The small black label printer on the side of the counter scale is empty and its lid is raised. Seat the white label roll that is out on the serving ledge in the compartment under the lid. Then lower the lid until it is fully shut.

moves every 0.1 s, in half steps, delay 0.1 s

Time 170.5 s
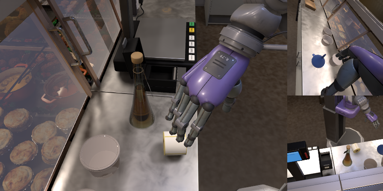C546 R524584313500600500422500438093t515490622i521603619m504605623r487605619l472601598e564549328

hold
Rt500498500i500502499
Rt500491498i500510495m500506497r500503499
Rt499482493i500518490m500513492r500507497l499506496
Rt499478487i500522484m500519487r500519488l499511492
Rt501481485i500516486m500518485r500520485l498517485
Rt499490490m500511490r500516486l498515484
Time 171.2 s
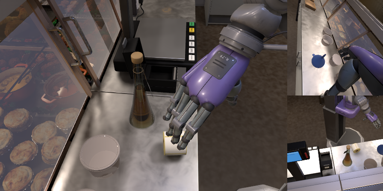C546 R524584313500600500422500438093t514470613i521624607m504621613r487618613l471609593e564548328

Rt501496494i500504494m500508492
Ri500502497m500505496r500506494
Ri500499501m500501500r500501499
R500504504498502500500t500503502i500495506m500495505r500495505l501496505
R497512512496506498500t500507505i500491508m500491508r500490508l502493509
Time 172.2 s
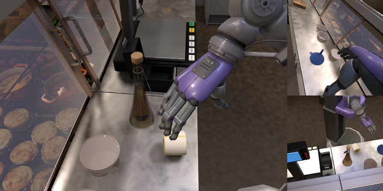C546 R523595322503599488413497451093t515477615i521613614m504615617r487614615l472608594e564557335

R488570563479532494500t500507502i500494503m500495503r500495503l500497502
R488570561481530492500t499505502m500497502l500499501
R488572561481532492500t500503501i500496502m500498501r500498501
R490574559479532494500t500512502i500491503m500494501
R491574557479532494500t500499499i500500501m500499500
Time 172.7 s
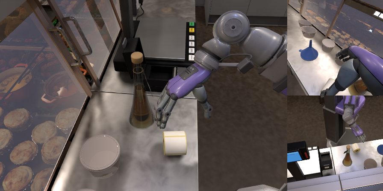C546 R519613337504595468402497479093t515487620i521605618m504607622r487607619l472603597e564574350

R491572551481528494500t500499500
R492572545485526493500t500496500
R495562531492518497500
R497544514498508498500m500501500
R501524506
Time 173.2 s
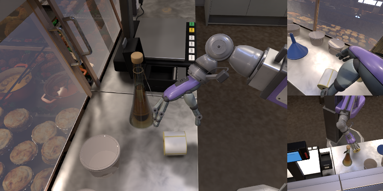C546 R517631348500589454400500500093t515488621i521605618m504606622r487607618l472603597e566592360

R500508502
hold
hold
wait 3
R500498496
hold
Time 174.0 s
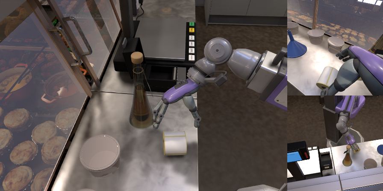C546 R517633349500589455400500501093t515488621i521605618m504607622r487607618l472603597e566594361

hold
hold
R502508500t500502501i500497501m500498501r500499501l500498501
R502518500t500505501i500494502m500495501r500495501l500496503
R500534498t500508501i500491503m500492501r500492501l500494504
R500546498t500510500i500491502m500490500r500490500l500493504
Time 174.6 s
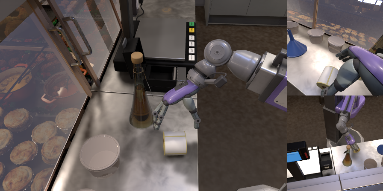C546 R517635348500589455400500501093t515490622i521602619m504605622r488606619l472601598e566596360

R500550498t500509500i500494502m500489500r500490500l501494503
R500546500t500510500i500493501m500489500r500489500l501493503
R500534500t500510500i500492501m500489500r500489500l501493503
R502522500t500511500i500490501m500495500r500491500l500491503
R500512500m500495500r500496500l500496501
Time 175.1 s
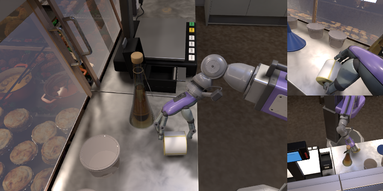C546 R517647348500589455400500500069t515505622i521590622m504589623r488589620l472591604e566605360

Rt500501500i500494501m500499500r500499500l500496501
R500502498t499511500i499489501m500496500r500498500l500497501
Rt500523497i499484500m500494499r500497500
Rt500525496r500497500
R502502498500498500500t500528495i499481499m500492499r500496500l500498501
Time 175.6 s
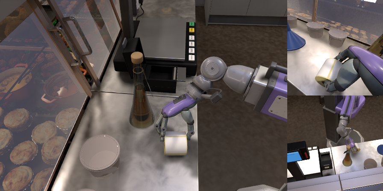C546 R517648348500589455400500501062t516508622i521585623m504585623r488585620l472583606e566606360

Rl500496501
R500502500500500500500
R500500498t500525496
R502490498
R502476498t499523496i500484499m500493499
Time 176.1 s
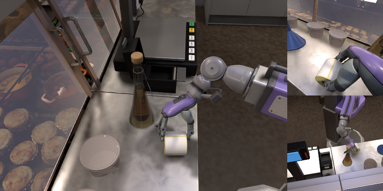C546 R517648348500589455400500500061t516509622i521585623m504585623r488585620l472579607e566606361

R500452500t499522496i500485499m500494499r500497500
R500436500t500520497i500487500m500495500
R500442500t500517498i500488500r500498500
R500462498t500515498i500489500m501496500
R500480498t500514498i500489500r500498500
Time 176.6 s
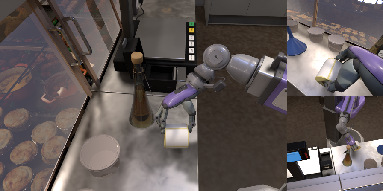C546 R517637348500589455400500500061t515508623i521584623m504585623r487585620l472579607e566597360

Rt500513498i500490500
Rm500496500
Rt500512499i499491500m500497500r500499500
R502496500
R502486502
R503474508t500511498i500491500
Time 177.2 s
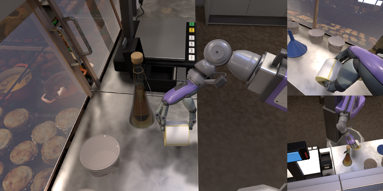C546 R517634348500589455400500500062t515508623i521584623m504585623r487585620l472579607e566595361

R504466518500506498500
R505462528502514496500
R507464533505524493500
R508468539507532493500
R508472541507536493500t501512498
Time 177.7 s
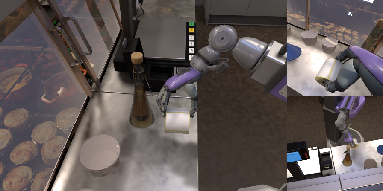C546 R518626355497590457401503513062t515508623i521585623m504585623r487585620l472579607e567588362

R508474543507536491500
R508476543507536491500
R506476546509536491500
R505478548509536491500
R501480548507536491500
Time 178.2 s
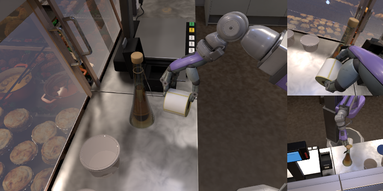C546 R520620367491593465411508545062t515508623i521585623m504585623r487585620l472579607e570580362

R499482548507536491500
R495484549509536491500
R493486549509536489500
R491490551507536489500
R489494551507536491500t500512498i500489500m500496499r501498500
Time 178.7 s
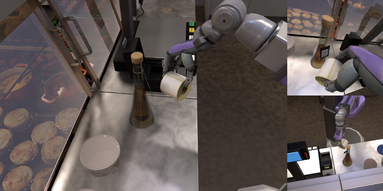C546 R519616381489596474431511571062t515508623i521585623m504585623r487585620l472579607e566574363

R489496551509536491500
R489496551509536491500
R489496553509536491500
R489498553509536491500
R487500553509536491500
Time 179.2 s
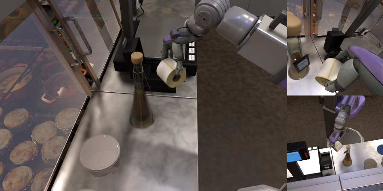C546 R516615396490598484459510591061t515508623i521585623m504585623r488585620l472579607e557572366

R487500553509536491500
R487500553507536491500
R487502555507536491500
R487504555509534491500
R487506555509536491500
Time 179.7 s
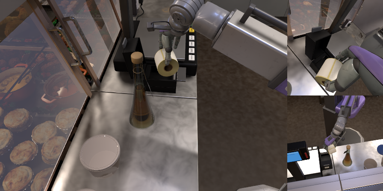C546 R513616411494600494491506599061t515508623i521585623m504585623r488585620l472579607e544572373

R487508551507534491500
R488512547505528491500
R492516539505520493500
R495518529
R498520516
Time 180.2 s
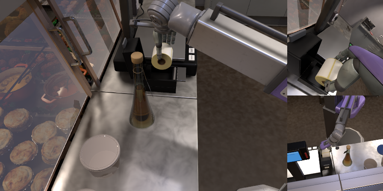C546 R510620423500600500516500599061t515508623i521585623m504585623r488585620l472579607e530575382

R501512506
hold
hold
hold
R502506498
R502520498
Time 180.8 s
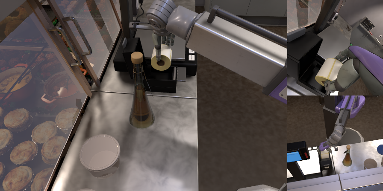C546 R510622425500600500516500599061t515508623i521585623m504585623r488585620l472579607e530577384

R500536496
R500546496
R502550496
R502548498
R502536498
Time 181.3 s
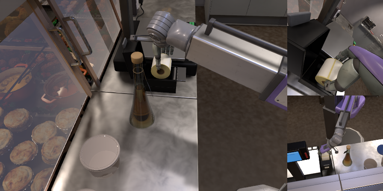C546 R510634425500600500516500599061t515508623i521585623m504585623r488585620l472579607e530586383

R500526498
R500518498
R502514498
R502508498
hold
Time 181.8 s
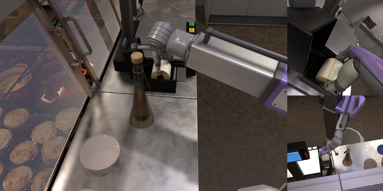C546 R510640425500600500516500599061t516509623i521585623m504585623r488585620l472579607e530593383

hold
Rt500506499i500494500m500498500r500499500
R502498498t500499500i500499500m500499500r500499500
Ri500501500m500501500r500501500l500501500
R500496498t500499500
R500486498t500499500i500501500m500501500r500502500l500502500
R500470498i500501500m500501500l500502500
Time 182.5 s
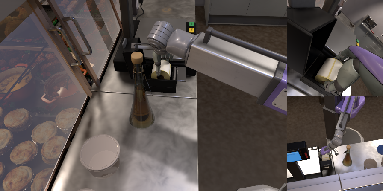C546 R510640425500600500516500599065t516507623i522587623m504587623r488587620l472580607e530593383

R500446498t500495500i500505500m500505500r500505500l500505499
R496426500t500493499i500507499m500508500r500508500l500511497
R478420502t500492499i500509498m500510500r500511500l500515495
R456424506t499491500i500509498m500511500r500510500
R432436508t499490500i500509497m500511500r500511499l500510495
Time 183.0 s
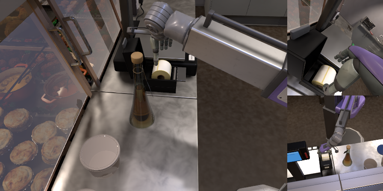C546 R507624425500600500516500599082t516499622i522596621m504596623r488597620l472593603e528581384

R421452512t500490499i500509497m500511498r500511497l500509495
R425472509t500493498i500507497r500507498l500505497
R438488508m500503499l500504498
R448504507l500502498
R454512506
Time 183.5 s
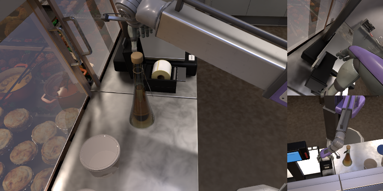C546 R489616428501600500516500599093t515487620i522607618m504608621r488609617l472603597e510571387

R464514503
R474512502
R488506501
hold
hold
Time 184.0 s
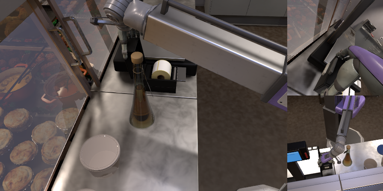C546 R481619430501600500516500599093t515487620i522607618m504608621r488609617l472604597e502574389

hold
hold
hold
R504496498
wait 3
Rt500501501i499495502m500498501r500499501l500497502
Rt500505502i499492503m500495502r500495502l500495503
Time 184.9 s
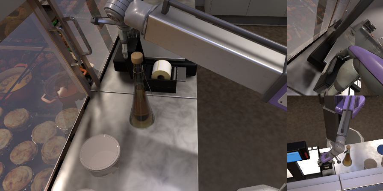C546 R482619429500600500516500599093t515487620i522607618m504608621r488609617l472604597e502574389

Rm500495501l500495503
Ri501500500m500495501r500495501
Rt500502500i500501500m500495500r500496500
Rt500502500m500496500r500495500l500498501
Rr499500500
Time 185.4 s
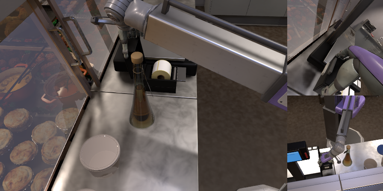C546 R482619430500600500516500599093t515492622i521603619m504601623r488603619l472599600e502573389

Rm500501500
Rt500505501i500498501m500499500r500498501l500498501
Rt500510501i500495501m500498500
Rt500513502i500494502m500496500
R508494497
R520488496r500497501
R539484492i500494502
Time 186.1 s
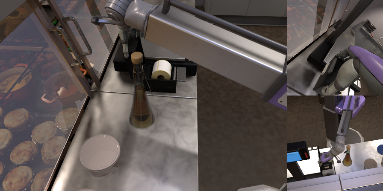C546 R482618429500600500516500599091t515494623i521602620m504600623r488602619l472596602e503573389

R555480489
R569484487t499512501r500499500
R573490487
R577500485t496512501m500496501
R577510487
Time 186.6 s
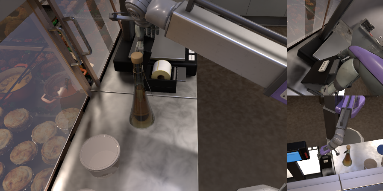C546 R498615427500600500516500599091t518495623i520602620m504600623r488600620l472596602e516571386

R575522487t493511501
R571532487
R565542488t491512501i503494502m499496500
R557550489
R545552492
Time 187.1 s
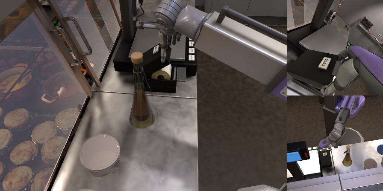C546 R517622424500600501517499598091t518494623i518603619m504598623r488600620l472596602e534577382

R533552493t489511500i505493502m500499500
R522548494
R514544495
R508536495
R506524497
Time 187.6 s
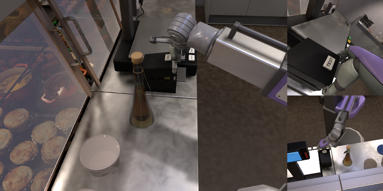C546 R525634423500600500518500598091t514494622i520605618m504596623r488600620l472596602e544587380

R502512498
hold
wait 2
R496498498t497505501i502496502
R496496498t501500500i499500500
R496484498t500499500i500501500m500501500r500501500
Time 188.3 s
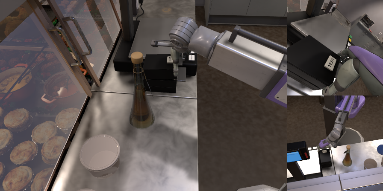C546 R526636422500600500517500598092t514494622i520605618m504596623r488600620l472596602e545590380

R498472498l500501500
R502460504t499499500i501501500m500502500r500502500l500501499
R509454513t499499500i500502499m500502500r500502500l500502499
R521466534t500495498i500506496m500506500r500505499l500504498
R531486551t500496498i501504497m500509498r500506498l500506497
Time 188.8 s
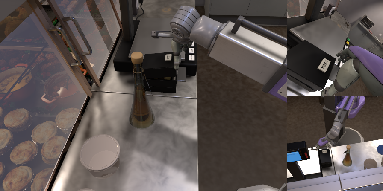C546 R527628424500600500516500599093t514490622i520608617m504598623r488603620l472597601e545584381

R529506551i501500499m500509498l500506496
R520520536t501499500i501497501l500504498
R512526517i500496502l500503498
R504526504r500501500
R502524498
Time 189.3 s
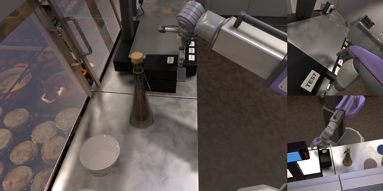C546 R532631434500600500516500599093t515486620i521608617m504608621r488608618l472604597e550585390

R500528498
R498526498
R498518496
Rt501503501
hold
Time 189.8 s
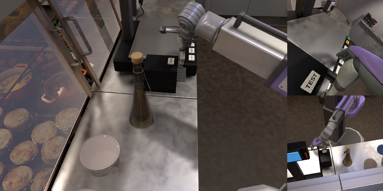C546 R532633434499600496516504599093t514485620i521607617m504608621r487609618l472605596e550586392

Rt502504501
R498506496t502505501
R498494496
R498472496
R498448496t502503501
R500434496t500499500
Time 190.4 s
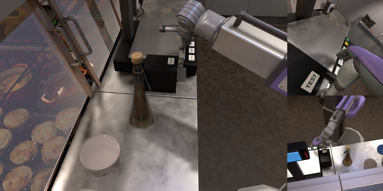C546 R532630434500600499516501599093t516489621i521607617m504608621r487609618l472605596e550585391

R502434498t499498500
R502450498
R500468498
hold
R500494500
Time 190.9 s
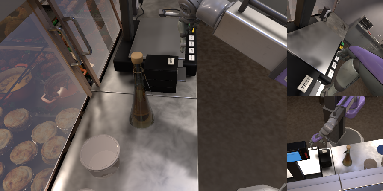C546 R532617434500600500516500599093t515487621i521607617m504608621r487609618l472605596e550574390

hold
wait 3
R500500496
hold
R500500498
hold
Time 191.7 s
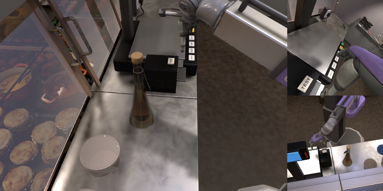C546 R532617434500600500516500599093t515487621i521607617m504608621r487609618l472605596e549573390

hold
hold
hold
hold
hold
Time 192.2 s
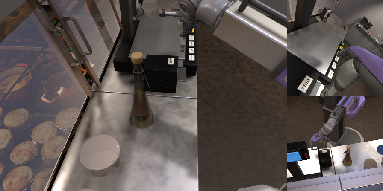C546 R532617434500600500516500599093t515487621i521607617m504608621r487609618l472605596e549573390

hold
hold
hold
hold
hold
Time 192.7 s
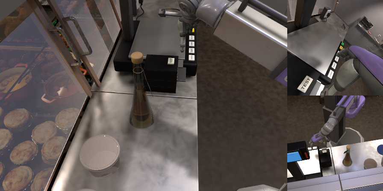C546 R532617434500600500516500599093t515487621i521607617m504608621r487609618l472605596e549573390

done
